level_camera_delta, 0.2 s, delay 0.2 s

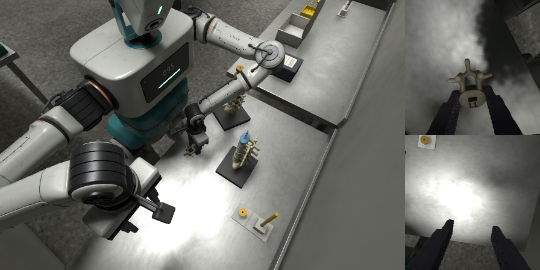R -122 509 95, 0 100 0, -56 0 -83, 62. L -13 853 441, 0 100 0, -55 0 83, 41. Base. Camera 873, 2 86 51, 100 -2 0

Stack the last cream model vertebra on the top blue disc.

R500500500 L501478500500497500494 B500500500
